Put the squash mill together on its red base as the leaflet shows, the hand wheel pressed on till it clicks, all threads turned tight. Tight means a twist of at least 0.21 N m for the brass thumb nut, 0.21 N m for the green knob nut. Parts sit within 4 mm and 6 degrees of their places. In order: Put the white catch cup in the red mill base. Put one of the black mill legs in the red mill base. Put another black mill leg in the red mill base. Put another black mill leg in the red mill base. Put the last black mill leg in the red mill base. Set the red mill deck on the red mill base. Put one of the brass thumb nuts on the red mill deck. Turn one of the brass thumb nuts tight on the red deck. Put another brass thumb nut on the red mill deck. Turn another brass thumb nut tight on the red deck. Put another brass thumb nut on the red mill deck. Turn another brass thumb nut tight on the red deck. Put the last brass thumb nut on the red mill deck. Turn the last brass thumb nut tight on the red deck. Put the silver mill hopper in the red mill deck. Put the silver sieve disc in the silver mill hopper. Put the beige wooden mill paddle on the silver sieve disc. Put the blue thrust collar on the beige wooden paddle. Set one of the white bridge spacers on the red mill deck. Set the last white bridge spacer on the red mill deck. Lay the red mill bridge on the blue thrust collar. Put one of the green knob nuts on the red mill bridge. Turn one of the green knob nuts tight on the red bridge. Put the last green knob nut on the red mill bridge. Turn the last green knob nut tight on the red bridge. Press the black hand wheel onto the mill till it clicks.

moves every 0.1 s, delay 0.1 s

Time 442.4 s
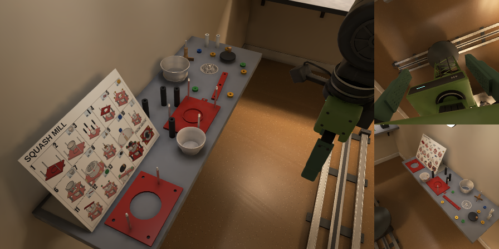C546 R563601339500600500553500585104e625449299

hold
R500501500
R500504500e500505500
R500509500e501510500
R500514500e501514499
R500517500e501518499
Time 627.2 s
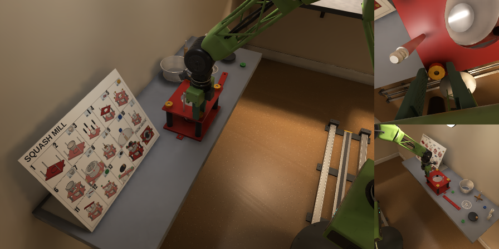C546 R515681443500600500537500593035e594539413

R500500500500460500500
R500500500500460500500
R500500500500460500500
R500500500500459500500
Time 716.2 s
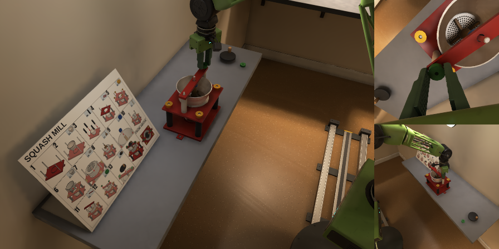C546 R519661488500600500424500434027e602539432

R500501500500517500500
R500501500500534500500
R500501500500540500500
R500501500500541500500
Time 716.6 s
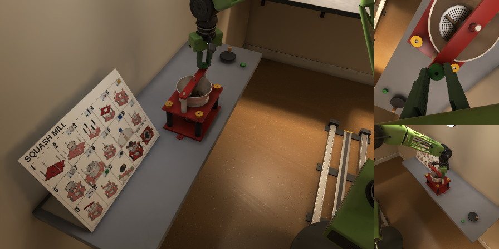C546 R519661488500600500405500469026e602539432

R500501500500541500500
R500501500500540500500
R500501500500540500500
R500501500500541500500
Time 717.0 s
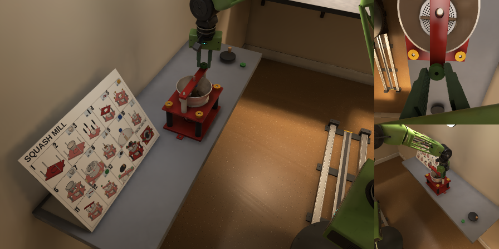C546 R519661488500600500404500529026e602540432

R500501500500541500500
R501501500500541500500
R501501500500541500500
R501501499500541500500
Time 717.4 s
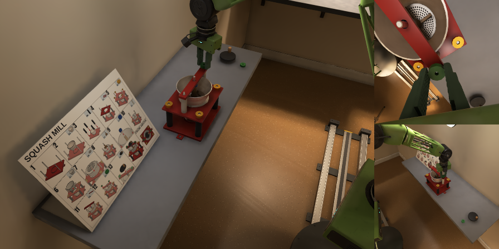C546 R519661488500600500439500579026e602540432

R501501499500541500500
R501501499500540500500
R501501499500540500500
R501501499500541499500
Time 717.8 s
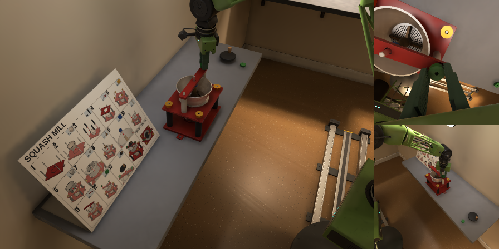C546 R519661488500600500495500600026e602540432

R501501499500541499500
R501501499500541500500
R501501499500541500500
R501501499500541500500
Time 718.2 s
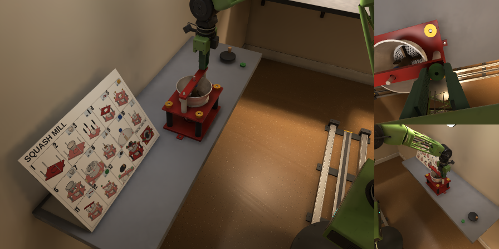C546 R519661488500600500553500584026e602540432

R501501499500540500500
R501501499500540500500
R501501499500541500500
R501501499500541499500
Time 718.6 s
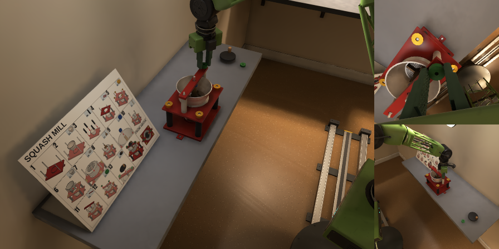C546 R519661488500600500592500539026e602540432

R501501499500541500500
R500501499500541500500
R500501499499541499500
R500501499499540500500
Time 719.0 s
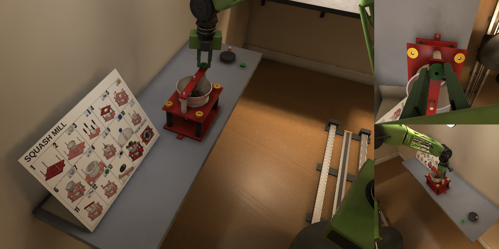C546 R519661488500600500598500478026e602540432

R500501499500540500500
R500501499500541500500
R500501499499541500500
R500501499499540500500
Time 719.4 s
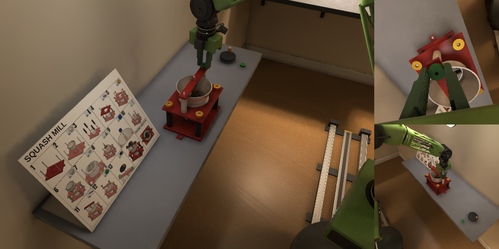C546 R519661488500600500567500426026e602540432

R500501499500540500500
R500501499500541500500
R500501499500541500500
R500501499500540500500
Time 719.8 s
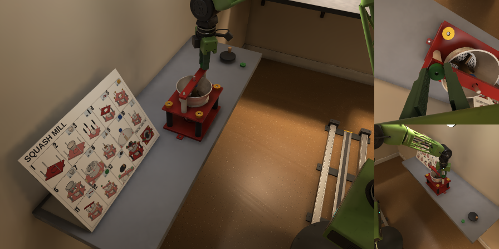C546 R519662488500600500513500401026e602539432

R500501499500540500500
R500501499500536500500
R500501499500521500500
hold
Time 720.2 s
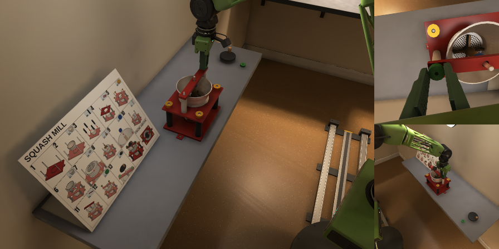C546 R519662488500600500465500406026e602539432

hold
R500501499500499500510
R500501499500496500508
R500500500500482500500
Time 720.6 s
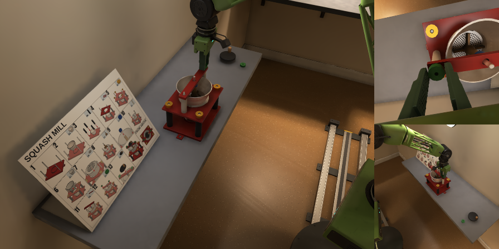C546 R519662488500600500467500406036e602539432

R500499501500467500500
R499500501500461500500
R499500500500460500500
R500500500500460500500
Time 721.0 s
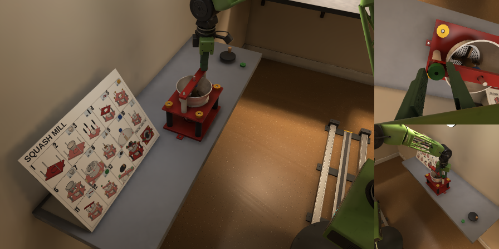C546 R519662488500600500521500402035e602540432

R501499500500460500500
R500500500500460500500
R500500500500460500500
R500500500500461500500
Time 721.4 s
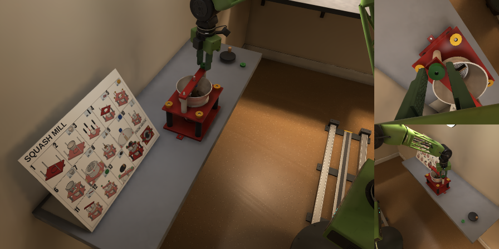C546 R519662488500600500573500432035e602540432

R500500500500461500500
R500500500500460500500
R500500500500460500500
R500500500500460500500
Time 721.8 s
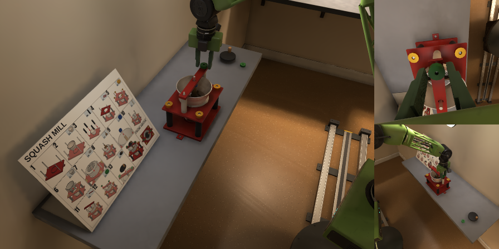C546 R519662488500600500599500486035e602540432

R500500500500460499500
R500500500500460499500
R500500500500461500500
R500500500500461500500
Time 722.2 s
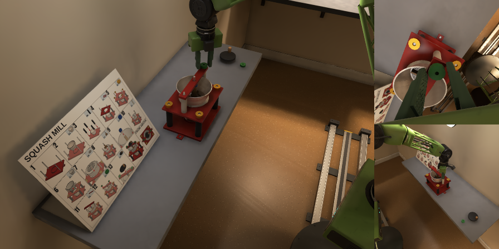C546 R519662488500600500589500545035e602540432

R500500500500460500500
R500500500500460500500
R500499500500460500500
R500500500500460500500
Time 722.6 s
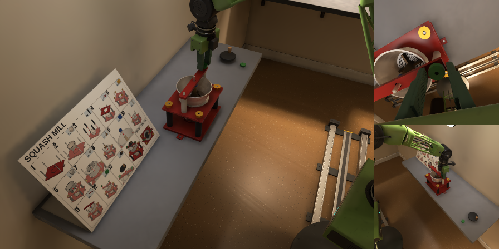C546 R519661488500600500548500588035e602540432

R500500500500460500500
R500500500500460500500
R500500500500461500500
R500500500500461500500
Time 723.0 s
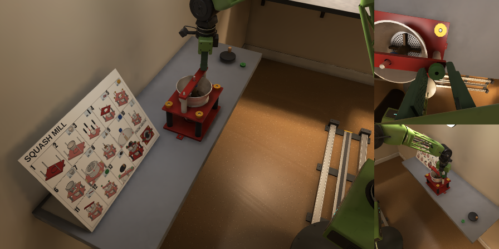C546 R519661488500600500489500599035e602540432

R500499500500460500500
R500500500500460500500
R500500500500460500500
R500500500500460500500
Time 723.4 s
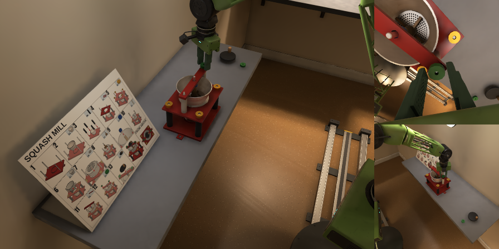C546 R519661488500600500434500575035e602540432

R500500500500460500500
R500500500500461500500
R500500500500461500500
R500500500500460500500
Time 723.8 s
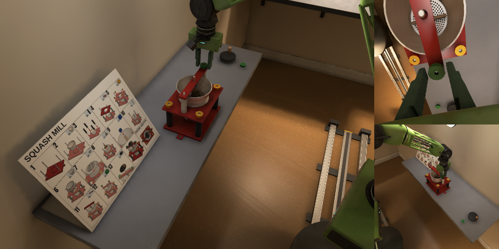C546 R519661488500600500403500524035e602540432

R500500500500469500500
hold
R500500500500498500465
R500500500500501500500
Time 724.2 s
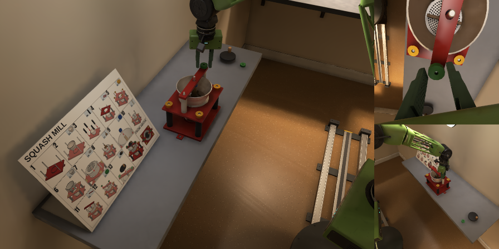C546 R519661488500600500400500497034e602540432

R500500500500510500500
R500500500500526500500
R500500500500536500500
R500500500500539500500
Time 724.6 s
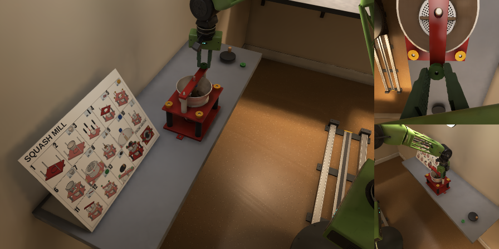C546 R519661488500600500405500530025e602540432

R500500500500540500500
R500500500500540500500
R500500500500540500500
R500500500500540500500
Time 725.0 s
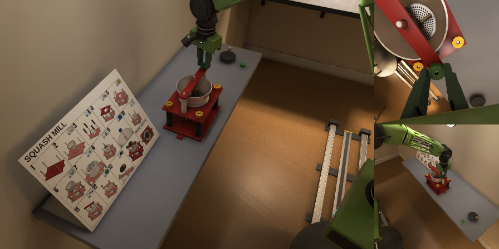C546 R519661488500600500439500579025e602540432

R500500500500540500500
R500500500500540500500
R500500500500540500500
R500500500500540500500
